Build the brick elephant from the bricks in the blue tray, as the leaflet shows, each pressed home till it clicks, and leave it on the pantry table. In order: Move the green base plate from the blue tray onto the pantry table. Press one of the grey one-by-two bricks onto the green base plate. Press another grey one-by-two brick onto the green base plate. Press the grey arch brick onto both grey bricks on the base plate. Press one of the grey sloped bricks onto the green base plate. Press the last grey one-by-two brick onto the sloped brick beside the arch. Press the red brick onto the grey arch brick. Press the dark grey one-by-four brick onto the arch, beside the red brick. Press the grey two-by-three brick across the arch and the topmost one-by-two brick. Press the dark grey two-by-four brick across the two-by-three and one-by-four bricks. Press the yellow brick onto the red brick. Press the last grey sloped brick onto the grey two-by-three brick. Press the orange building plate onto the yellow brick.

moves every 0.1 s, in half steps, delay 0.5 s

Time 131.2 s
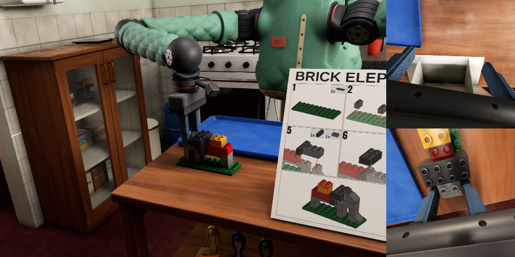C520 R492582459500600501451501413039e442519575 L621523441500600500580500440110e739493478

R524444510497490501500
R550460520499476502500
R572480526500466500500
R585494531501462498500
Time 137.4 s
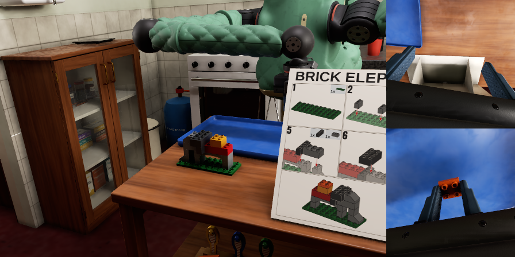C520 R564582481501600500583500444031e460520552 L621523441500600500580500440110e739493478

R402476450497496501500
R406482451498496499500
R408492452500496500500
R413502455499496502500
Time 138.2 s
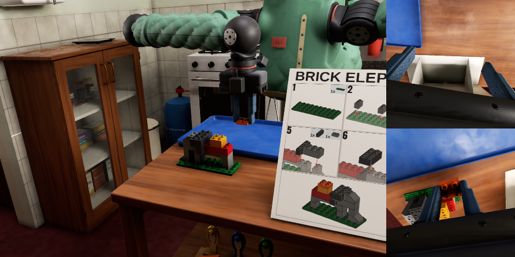C520 R525573458501600500586499449031e452516562 L621523441500600500580500440110e739493478

R501496503500498500500
hold
hold
hold
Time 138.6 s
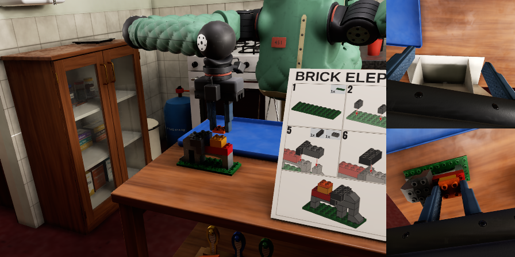C520 R511575450500600500587500450031e451518562 L621523441500600500580500440110e739494478

hold
hold
hold
hold
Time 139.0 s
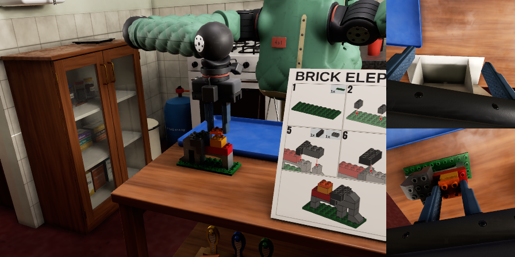C520 R510575450500600500587500451031e451518562 L621523441500600500580500440110e739494478

R497502501
R497506501
R497506501
R499504502
R499502502
R501502503
R501502503
R501506503
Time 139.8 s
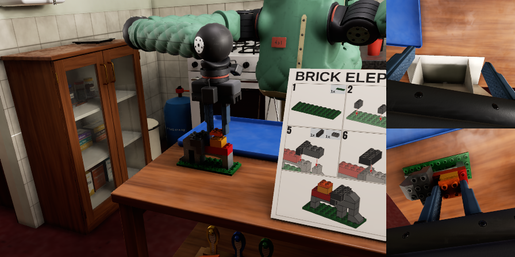C520 R510576450500600500587500451031e451518562 L621523441500600500580500440110e739494478

R498508504
R498514504e507510490
R498518504e507512490
R499520502e510512489
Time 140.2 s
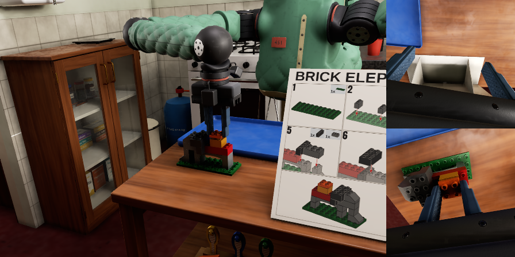C520 R510577449500600500587500451031e451519562 L621523441500600500580500440110e739494478

hold
hold
R498518504500502500500
hold
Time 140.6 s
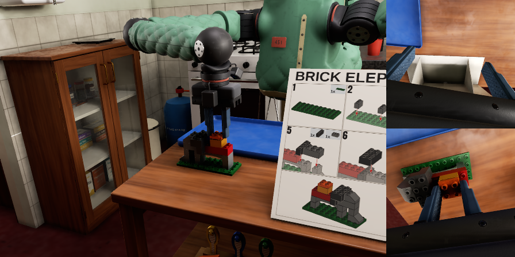C520 R510578449500600500587500451031e451519562 L621523441500600500580500440110e739493478

hold
R498508504
R498500504500500500510
R498498504500500500509
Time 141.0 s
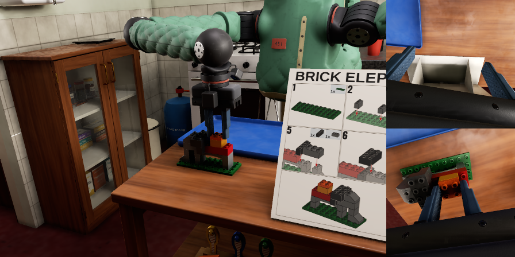C520 R510578449500600500587500451031e452519562 L621523441500600500580500440110e738494478

hold
R500498504
hold
hold
hold
